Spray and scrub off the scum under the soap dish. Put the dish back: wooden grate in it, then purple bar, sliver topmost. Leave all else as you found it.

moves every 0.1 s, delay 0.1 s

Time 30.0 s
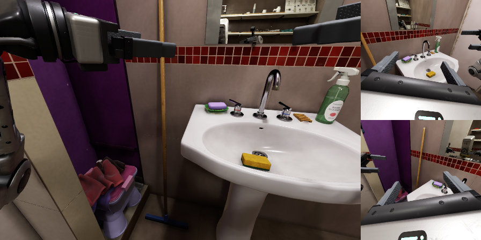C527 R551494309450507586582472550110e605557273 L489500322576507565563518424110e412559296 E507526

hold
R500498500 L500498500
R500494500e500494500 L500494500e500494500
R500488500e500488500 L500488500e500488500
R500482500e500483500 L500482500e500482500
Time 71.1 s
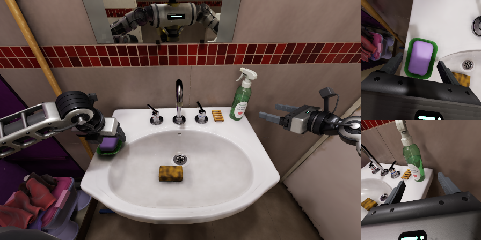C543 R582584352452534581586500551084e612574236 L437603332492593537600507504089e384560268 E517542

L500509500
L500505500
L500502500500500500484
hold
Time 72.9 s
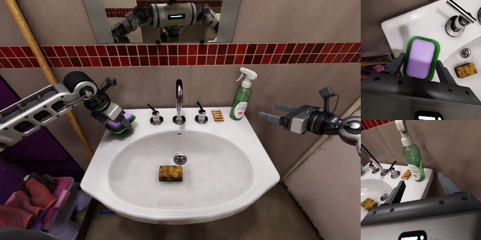C543 R582584352452534581586500551084e612574236 L444599356520592533576506436079e391563280 E517542

L509504530501535500500
L509506528501534501500
L508509524501529500500
L507511520501522500500
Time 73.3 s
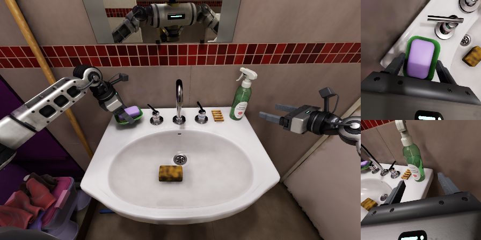C543 R582584352452534581586500551084e612574236 L448602367532592521540507409079e400565290 E517542

L504512513500512500500
L502511507500505501500
L501508503
L500504501
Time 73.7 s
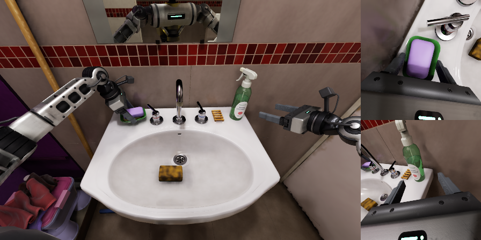C543 R582584352452534581586500551084e612574236 L449606370533593519533507406079e405566293 E517542

hold
hold
L500500500500500500510
hold
hold
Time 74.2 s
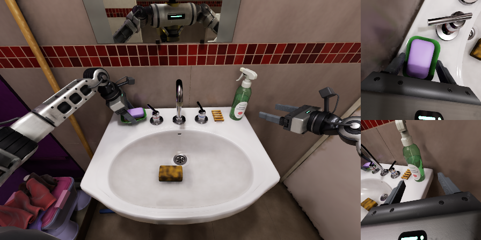C543 R582584352452534581586500551084e612574236 L449607370533593519533507406089e405566293 E517542

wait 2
L500498500
L500495500
L502493501499500498500
L504493503499500497500
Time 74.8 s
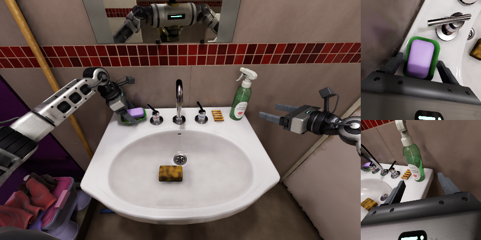C543 R582584352452534581586500551084e612574236 L449605370533593518533507406089e405566294 E517542

L505495504498500497500
L505497504498501498500
hold
L501500500500500499460
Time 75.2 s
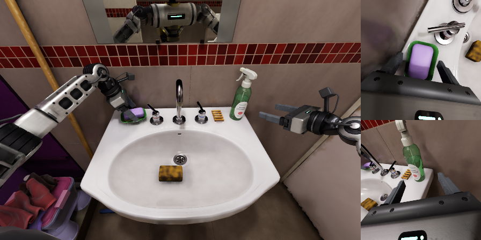C543 R582584352452534581586500551084e612574236 L451603372537592516533503405089e407565296 E517542

L500500500500500499460
L500500500500500500460
L500500500500500500490
hold
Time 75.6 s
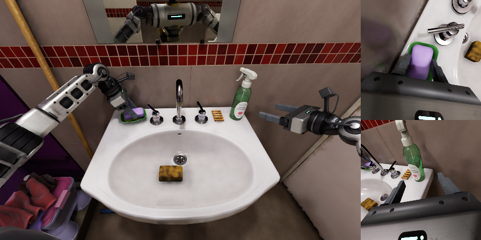C543 R582584352452534581586500551084e612574236 L451603372538591516533503406051e407566296 E517542

hold
L500497499
L499492498500499500500
L497487493500494500500
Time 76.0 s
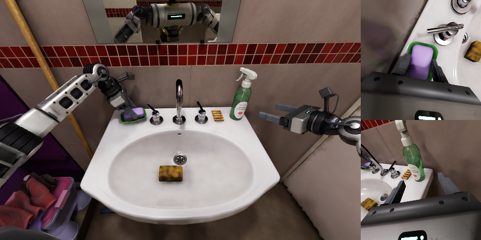C543 R582584352452534581586500551084e612574236 L451601371537591516534503406051e407565295 E517542

L495485486500487500500
L491488477500478500500e476501476
L488492471500471499500
L487496467499467499500
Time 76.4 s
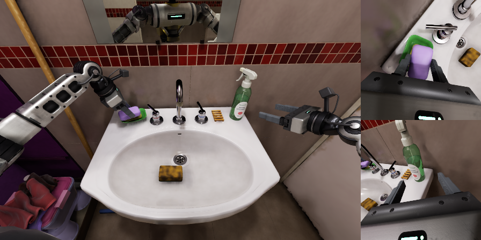C543 R582584352452534581586500551084e612574236 L447598363531591527559503420051e397565286 E517542

L487498465499466500500
L488502464500465500500
L488505463500465500500
L488508462499465499500
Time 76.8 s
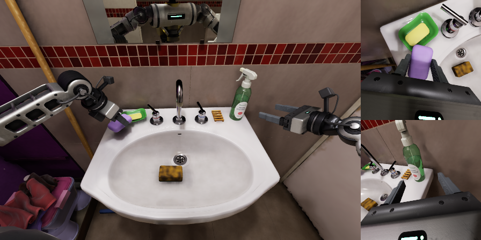C543 R582584352452534581586500551084e612575236 L442598347515591539591503458051e385558273 E517542

L488509463499466499500e488489481
L489511467500471500500e492494485
L491513472500477500500
L495513481499486500500
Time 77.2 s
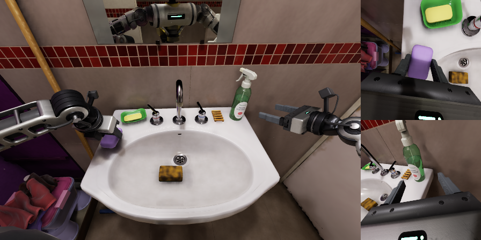C543 R582584352452534581586500551084e612575236 L437603333498591542600502499051e381554266 E517542

L499512489499494500500
L500509495
L500505499
L500502500
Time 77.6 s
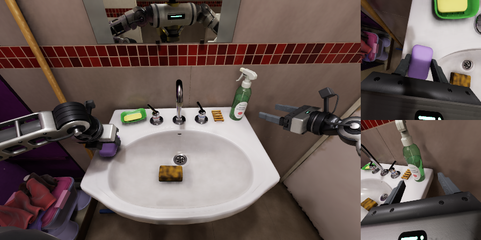C543 R582584352452534581586500551084e612574236 L437606330496591541600503505051e381556265 E517542

L500501500
hold
hold
L500500500500500500513
hold
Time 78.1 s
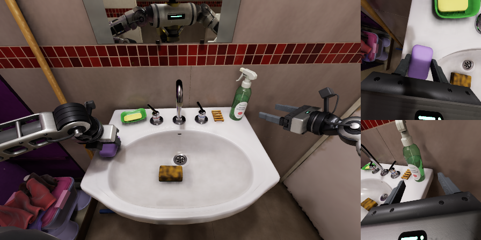C543 R582584352452534581586500551084e612574236 L437607330496591541600502505059e381556265 E517542

hold
hold
L500497500
L500492501
